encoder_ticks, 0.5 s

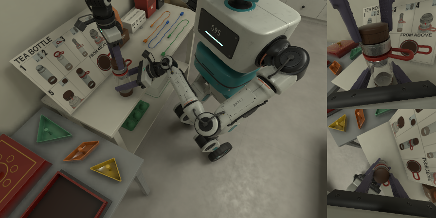R joints 123 34 -111 91 117 -89 50, 480 -179 199, 0 0 -100, 2 -100 0, 56. L joints 56 1 -85 101 -2 -72 -111, 497 -188 70, 77 -46 -44, -51 -86 0, 67. Torso joints 294. Base. Camera 591 416 718, -26 -48 -84, -87 49 -1
3445,2440,783,3082,3375,1041,2615,56,2680,2062,1086,3196,2029,1229,782,67,294,0,0,2048

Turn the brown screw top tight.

3497,2421,706,3086,3421,1086,3232,47,2680,2061,1085,3195,2029,1228,782,53,294,0,0,2048
